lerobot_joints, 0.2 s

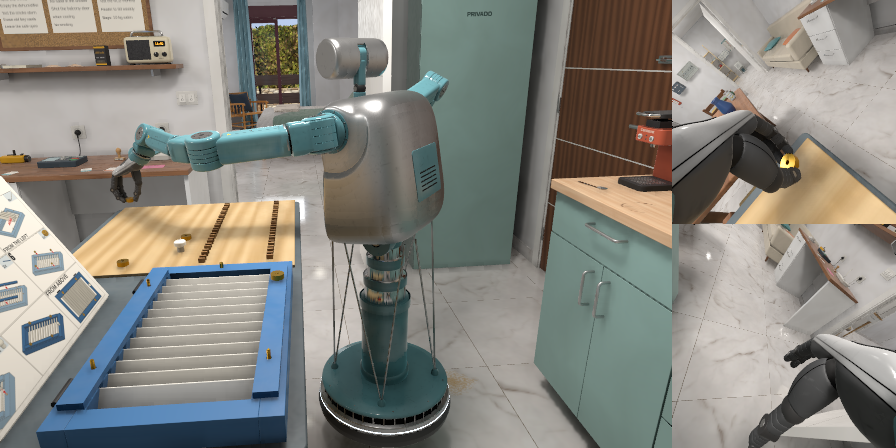R joints 27 111 -79 143 -10 -32 102, 262 -394 795, -8 0 -100, 100 0 -8, 96, tips 15 -12 123, 21 106 124, 4 106 125. L joints 91 44 -75 59 55 -66 45, 696 424 933, 1 0 -100, -89 -45 0, 19, tips 16 -31 124, 21 -65 125, 3 -64 125. Torso joints 247. Base. Camera -653 1304 1340, 51 -79 -33, -84 -54 -2
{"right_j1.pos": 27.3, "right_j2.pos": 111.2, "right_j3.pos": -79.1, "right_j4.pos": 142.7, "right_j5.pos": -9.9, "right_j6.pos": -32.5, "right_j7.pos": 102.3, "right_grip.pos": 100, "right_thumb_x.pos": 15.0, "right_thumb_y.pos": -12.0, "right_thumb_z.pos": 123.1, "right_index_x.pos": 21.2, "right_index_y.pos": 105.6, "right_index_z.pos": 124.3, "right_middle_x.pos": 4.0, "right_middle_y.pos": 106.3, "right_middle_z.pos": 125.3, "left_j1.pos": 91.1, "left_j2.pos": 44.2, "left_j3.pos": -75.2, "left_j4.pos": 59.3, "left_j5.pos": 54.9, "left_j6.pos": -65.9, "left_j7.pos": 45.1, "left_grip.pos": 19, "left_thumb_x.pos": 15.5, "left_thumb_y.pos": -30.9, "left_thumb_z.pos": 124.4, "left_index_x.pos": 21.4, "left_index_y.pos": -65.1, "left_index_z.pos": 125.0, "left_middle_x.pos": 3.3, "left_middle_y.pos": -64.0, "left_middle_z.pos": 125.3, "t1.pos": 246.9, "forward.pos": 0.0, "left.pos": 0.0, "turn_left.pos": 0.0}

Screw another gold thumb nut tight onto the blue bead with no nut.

{"right_j1.pos": 27.4, "right_j2.pos": 111.2, "right_j3.pos": -79.2, "right_j4.pos": 142.7, "right_j5.pos": -10.0, "right_j6.pos": -32.5, "right_j7.pos": 102.3, "right_grip.pos": 100, "right_thumb_x.pos": 15.0, "right_thumb_y.pos": -12.0, "right_thumb_z.pos": 123.1, "right_index_x.pos": 21.2, "right_index_y.pos": 105.6, "right_index_z.pos": 124.3, "right_middle_x.pos": 4.0, "right_middle_y.pos": 106.3, "right_middle_z.pos": 125.3, "left_j1.pos": 95.1, "left_j2.pos": 46.9, "left_j3.pos": -73.6, "left_j4.pos": 64.0, "left_j5.pos": 55.0, "left_j6.pos": -73.3, "left_j7.pos": 45.9, "left_grip.pos": 4, "left_thumb_x.pos": 16.3, "left_thumb_y.pos": -41.7, "left_thumb_z.pos": 121.4, "left_index_x.pos": 20.5, "left_index_y.pos": -58.8, "left_index_z.pos": 123.6, "left_middle_x.pos": 3.7, "left_middle_y.pos": -59.8, "left_middle_z.pos": 123.9, "t1.pos": 246.9, "forward.pos": -0.3, "left.pos": 0.0, "turn_left.pos": 0.0}
